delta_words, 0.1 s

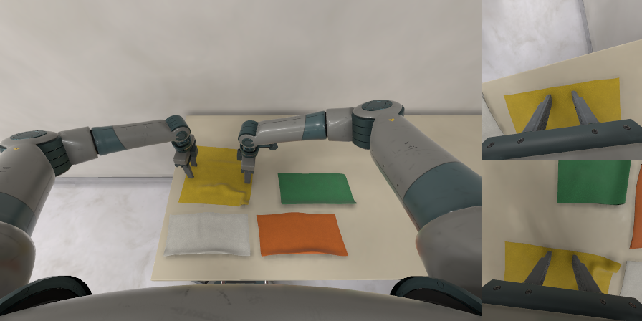R 33 743 441, 0 100 0, -11 0 -99, 52. L -211 743 465, 0 100 0, 11 0 99, 51. Base. Head 0 55. Camera 1560, 0 82 57, 100 0 0

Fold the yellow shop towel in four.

R right 1 down 1 tipaway 0 L right 0 B500500500
